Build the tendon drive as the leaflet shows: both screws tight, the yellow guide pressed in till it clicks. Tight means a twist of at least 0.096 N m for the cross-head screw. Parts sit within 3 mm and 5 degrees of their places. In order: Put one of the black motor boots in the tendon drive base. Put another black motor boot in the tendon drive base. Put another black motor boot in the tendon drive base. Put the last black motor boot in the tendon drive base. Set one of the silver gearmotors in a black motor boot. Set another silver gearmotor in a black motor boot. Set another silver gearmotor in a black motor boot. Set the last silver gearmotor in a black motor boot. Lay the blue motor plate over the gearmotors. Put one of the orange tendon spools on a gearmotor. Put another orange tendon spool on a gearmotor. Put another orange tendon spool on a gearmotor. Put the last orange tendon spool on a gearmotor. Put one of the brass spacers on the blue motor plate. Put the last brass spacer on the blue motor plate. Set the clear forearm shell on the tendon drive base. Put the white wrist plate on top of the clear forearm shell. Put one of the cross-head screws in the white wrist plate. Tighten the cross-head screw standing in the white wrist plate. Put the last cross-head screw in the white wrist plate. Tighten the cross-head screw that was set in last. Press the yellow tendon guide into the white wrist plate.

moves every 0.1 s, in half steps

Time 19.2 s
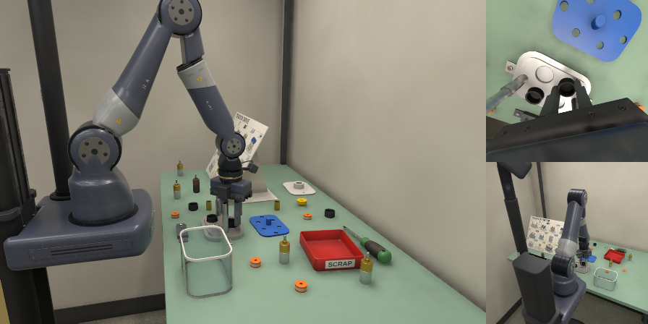C516 R492612474499600500586500448031e464473465

R499510498
R499504498
hold
hold
R499504498500500500510
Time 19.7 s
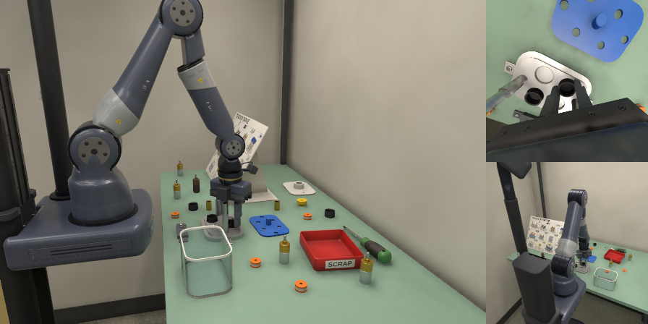C516 R492612474500600500586500448031e465474465

R499504498500500500507
hold
hold
R500486500500502500500
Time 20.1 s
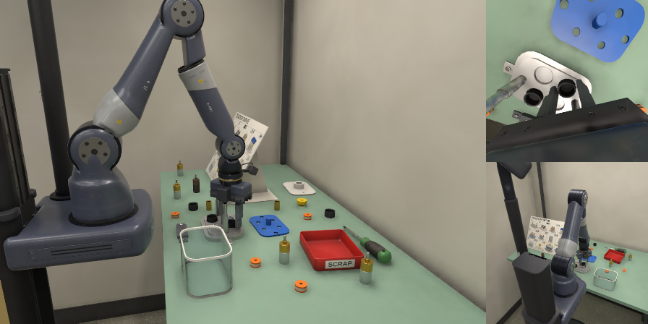C516 R492613474500600500586500448038e465474466

R502458501500506500500
R522446506500514500500
R554454517500524500500
R580474526500528500514
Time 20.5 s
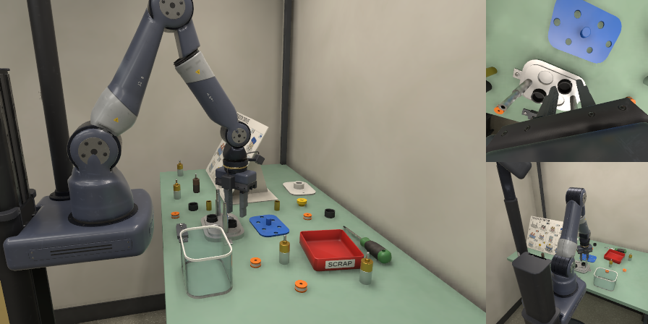C516 R498604476500600500580500440038e460471464

R593490531500528500500
R595500530500526500500
R597502530502526499500
R595502530502526499500
